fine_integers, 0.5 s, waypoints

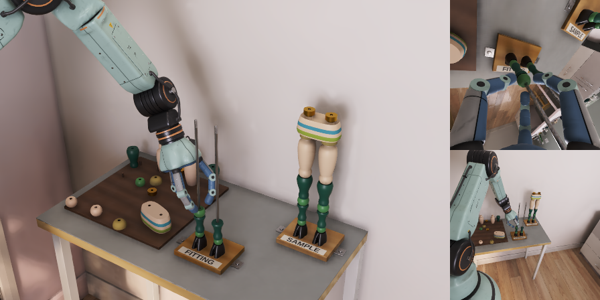R 465 -296 866, -2 -47 -88, -3 -88 47, 33, tips 0 -25 146, 21 12 146, -21 12 146. Camera -302 -1070 1620, 65 58 -50, 66 -75 -1
46506,-29629,86590,26486,-489,-150,3348,0,-2532,14632,2107,1224,14647,-2125,1228,14640

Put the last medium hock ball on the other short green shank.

47676,-21903,87590,27039,-1890,175,3407,0,-2516,14640,2125,1221,14642,-2143,1225,14635
